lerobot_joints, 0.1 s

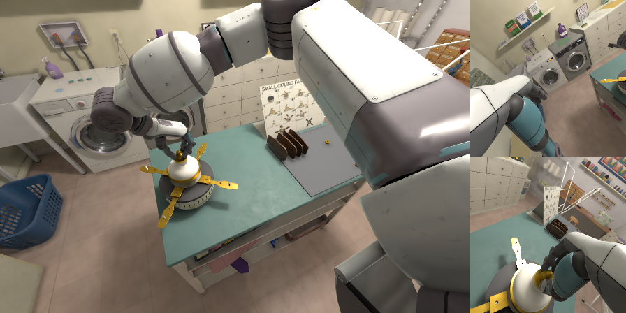R joints 120 17 -116 101 90 -102 162, 643 -41 237, -1 0 -100, 13 -99 0, 16, tips 21 39 153, 34 76 155, 9 75 154. L joints 13 84 45 125 89 -98 31, 454 477 558, 0 0 -100, -100 0 0, 119, tips 21 14 152, 30 -130 154, 6 -130 154. Torso joints 530. Base. Head -25 46. Camera 149 -34 687, 63 -29 -72, -42 -91 0
{"right_j1.pos": 120.4, "right_j2.pos": 17.0, "right_j3.pos": -116.3, "right_j4.pos": 100.7, "right_j5.pos": 89.9, "right_j6.pos": -101.8, "right_j7.pos": 161.8, "right_grip.pos": 14, "right_thumb_x.pos": 21.5, "right_thumb_y.pos": 39.0, "right_thumb_z.pos": 152.8, "right_index_x.pos": 34.1, "right_index_y.pos": 76.1, "right_index_z.pos": 154.8, "right_middle_x.pos": 8.7, "right_middle_y.pos": 75.3, "right_middle_z.pos": 154.3, "left_j1.pos": 13.2, "left_j2.pos": 83.7, "left_j3.pos": 45.4, "left_j4.pos": 124.9, "left_j5.pos": 89.4, "left_j6.pos": -97.8, "left_j7.pos": 30.5, "left_grip.pos": 100, "left_thumb_x.pos": 21.4, "left_thumb_y.pos": 13.5, "left_thumb_z.pos": 151.9, "left_index_x.pos": 29.9, "left_index_y.pos": -129.6, "left_index_z.pos": 153.6, "left_middle_x.pos": 5.8, "left_middle_y.pos": -130.1, "left_middle_z.pos": 154.5, "t1.pos": 530.3, "forward.pos": 0.0, "left.pos": 0.0, "turn_left.pos": 0.0, "pan.pos": -25.1, "tilt.pos": 46.1}

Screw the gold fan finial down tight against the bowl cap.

{"right_j1.pos": 120.5, "right_j2.pos": 17.2, "right_j3.pos": -116.3, "right_j4.pos": 100.9, "right_j5.pos": 89.2, "right_j6.pos": -101.5, "right_j7.pos": 160.5, "right_grip.pos": 14, "right_thumb_x.pos": 21.6, "right_thumb_y.pos": 39.9, "right_thumb_z.pos": 152.2, "right_index_x.pos": 34.0, "right_index_y.pos": 76.5, "right_index_z.pos": 155.0, "right_middle_x.pos": 7.9, "right_middle_y.pos": 75.2, "right_middle_z.pos": 154.1, "left_j1.pos": 13.1, "left_j2.pos": 83.7, "left_j3.pos": 45.3, "left_j4.pos": 124.9, "left_j5.pos": 89.4, "left_j6.pos": -97.6, "left_j7.pos": 30.5, "left_grip.pos": 100, "left_thumb_x.pos": 21.4, "left_thumb_y.pos": 13.5, "left_thumb_z.pos": 151.9, "left_index_x.pos": 29.9, "left_index_y.pos": -129.6, "left_index_z.pos": 153.6, "left_middle_x.pos": 5.8, "left_middle_y.pos": -130.1, "left_middle_z.pos": 154.5, "t1.pos": 530.4, "forward.pos": 0.0, "left.pos": 0.0, "turn_left.pos": 0.0, "pan.pos": -25.0, "tilt.pos": 46.1}
